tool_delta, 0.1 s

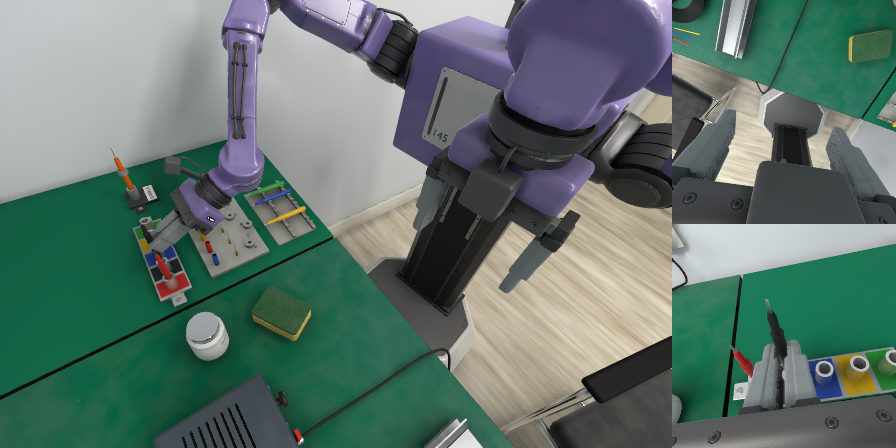R -294 506 391, -71 51 -49, -57 0 82, 10. L 155 260 215, 0 100 0, -70 0 71, 94. Base. Camera 600, 6 74 67, 100 -7 0

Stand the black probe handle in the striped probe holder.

R499500501500500500497 L500500500 B500500500
